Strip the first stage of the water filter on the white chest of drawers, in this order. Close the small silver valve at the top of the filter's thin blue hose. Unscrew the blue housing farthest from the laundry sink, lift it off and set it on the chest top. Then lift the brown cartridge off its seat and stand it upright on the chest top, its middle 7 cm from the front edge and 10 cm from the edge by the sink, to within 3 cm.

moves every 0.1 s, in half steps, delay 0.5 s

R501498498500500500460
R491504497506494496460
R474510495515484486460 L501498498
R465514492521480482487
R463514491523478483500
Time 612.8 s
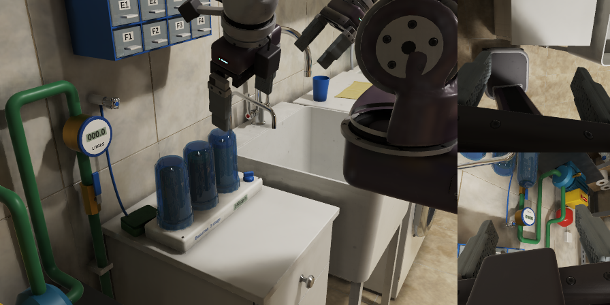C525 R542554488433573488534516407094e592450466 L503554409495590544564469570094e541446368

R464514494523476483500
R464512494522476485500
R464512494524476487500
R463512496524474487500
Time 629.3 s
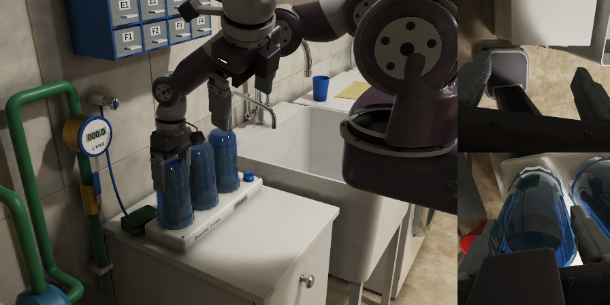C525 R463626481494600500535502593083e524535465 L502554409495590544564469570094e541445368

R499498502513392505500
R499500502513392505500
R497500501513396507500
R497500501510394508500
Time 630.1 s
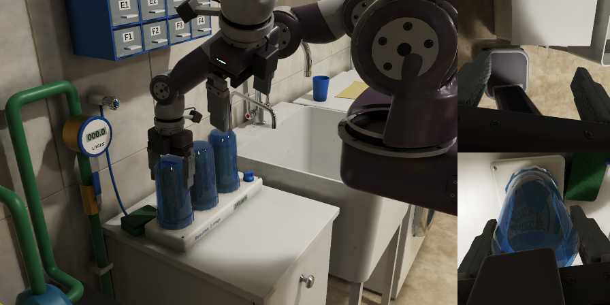C525 R463626481497600500404498528083e524536464 L502554409495590544564469570094e542445368

R500500500503440503500
R500496500503460503500
R503474499504488501500
R504450499504512501500
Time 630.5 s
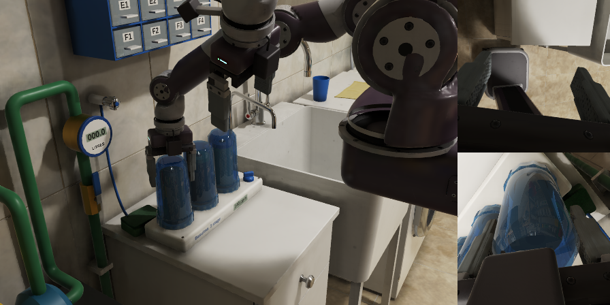C525 R463625481496600502414498449082e524535464 L502554408495590544564469570094e541445368

R507444498502526501500
R509452499499534502500
R507458498499538502500
R506460500499538502500
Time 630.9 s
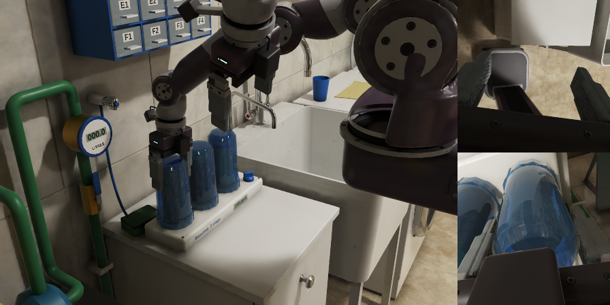C525 R463625481494600502440498420082e524531464 L502554409495590544564469570094e541445368

R504460499497538503500
R506462500497536503500e502460501
R506462500499536504500e501460498 Le500502500
R507462498499536504500e503464497
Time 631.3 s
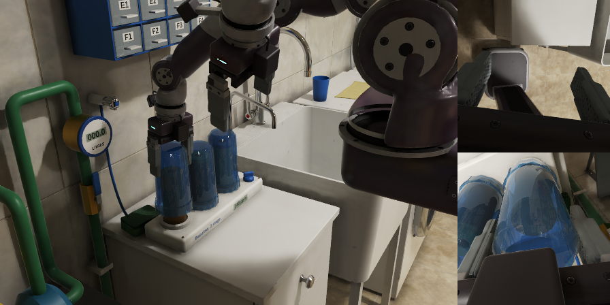C525 R463615481493600505425498434082e523518463 L502554409495590544564469570094e541445368

R510464497497536503500e505468498
R507462498497538503500e506470496
R507464498499538504500e507470498
R509464499499536504500e508468496
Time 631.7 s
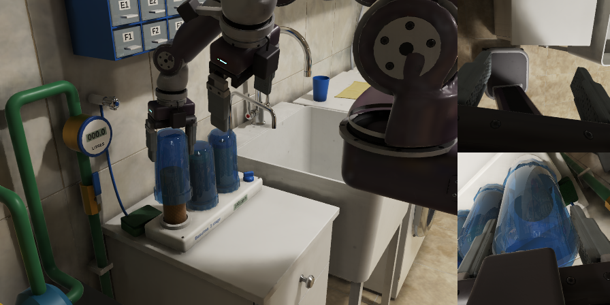C525 R464606481491599505409494458082e524508463 L502554409495590544564469570094e541445368

R509464499496536505500e509468499
R509466499496536505500e510472497
R509466499497534503500e509474499
R507468498497532503500e509476499
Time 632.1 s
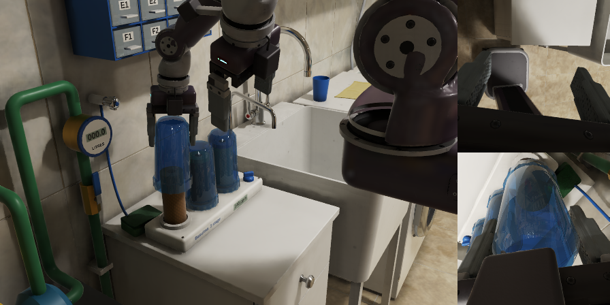C525 R465599481490599507401491486082e526501462 L502554409495590544564469570094e541445368

R505480498497518503500e506486500
R504492499499506502500e502496501
Re499502502
hold
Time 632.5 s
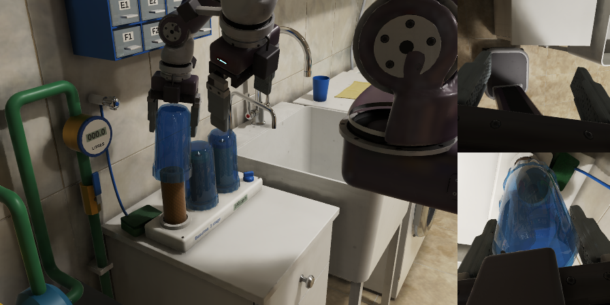C525 R466592481488599508402487515082e528493462 L502554409495590544564469570094e541445368

R506496496500502500500
R522496480496512499500
R542498466493524495500
R553498457491530495500
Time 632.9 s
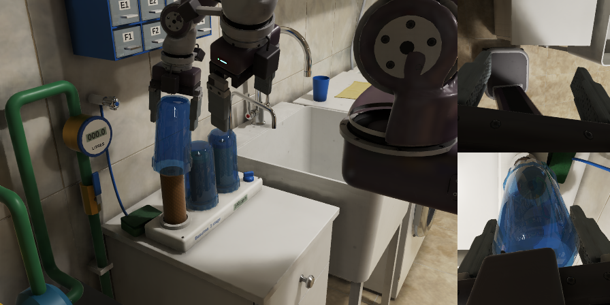C525 R467588480488599508405486527082e529491462 L502554409495590544564469570094e541445368

R555498452491532495500
R555504452492532493500
R555508453493534491500
R551516457492534493500
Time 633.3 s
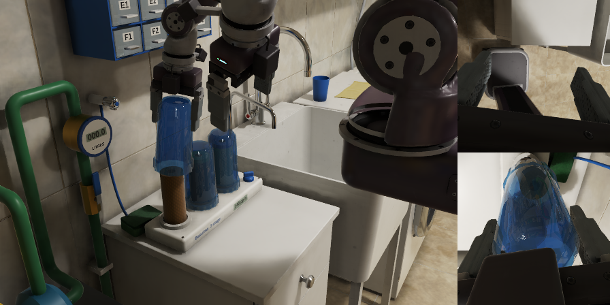C525 R470588478489599507407487533082e530488460 L502554409495590544564469570094e541446368

R551524458494534494500
R548532460496534494500
R545538463498534495500
R542544466498534495500
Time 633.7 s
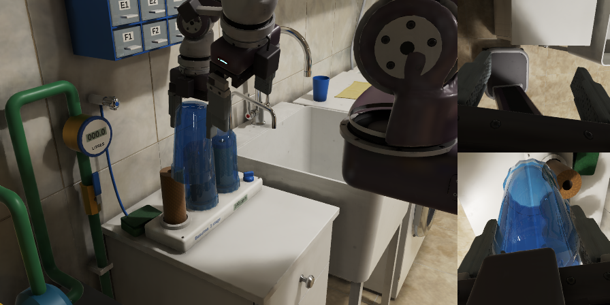C525 R482589467494600503417493556082e533482455 L502554409495590544564469570094e541446368

R542550466499534496500e482520485 Le500502500
R542552466499534496500
R542554466499534497500
R541556468499534497500
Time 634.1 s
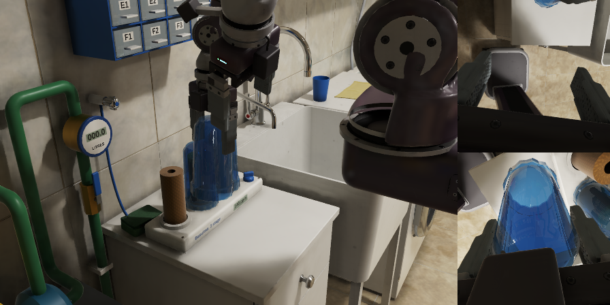C525 R492596458499600501435498576082e533483452 L502554409495590544564469570094e541446368

R538558471501534496500
R529564476501534498500
R523570483501534498500
R513570492500532500500
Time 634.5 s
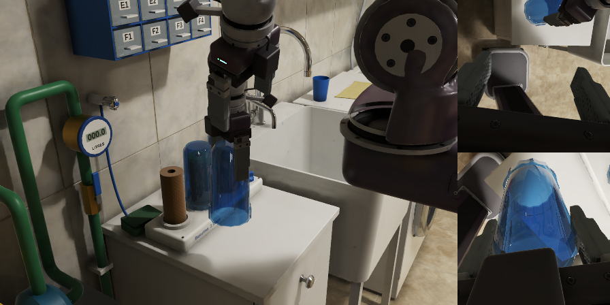C525 R500607451502600500457501590082e529488448 L502554409495590544564469570094e541446368

R507568498502528501500
R504552501502516501500
R502534501499506502500
R503514499
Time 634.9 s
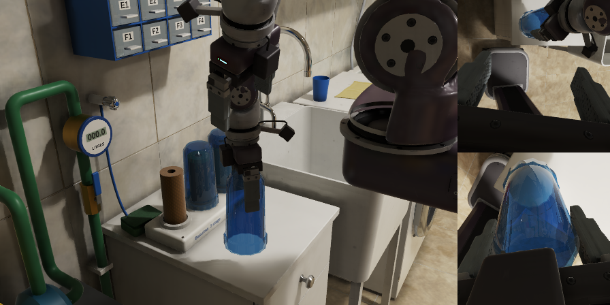C525 R507622445505600500483501599082e526500444 L502554408495590544564469570094e541446368

hold
hold
R504504501
R504506501498500499512
